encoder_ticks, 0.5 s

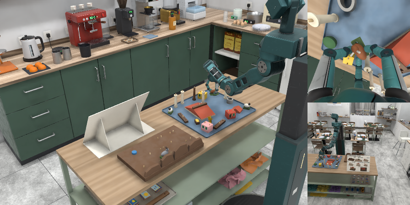R joints 14 41 67 -42 -90 -109, 595 -216 110, 9 -9 -99, 1 100 -9, 29, tips 0 -22 152, 21 12 152, -19 11 152. Torso joints 703. Base. Camera -636 1324 1111, 68 -54 -49, -64 -77 -4
2210,2515,2814,1569,1025,807,29,0,-22,152,21,12,152,-19,11,152,703,0,0,2048

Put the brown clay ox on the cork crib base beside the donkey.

2093,2531,2914,1519,759,1023,14,0,-17,150,12,7,148,-13,7,149,703,0,0,2048
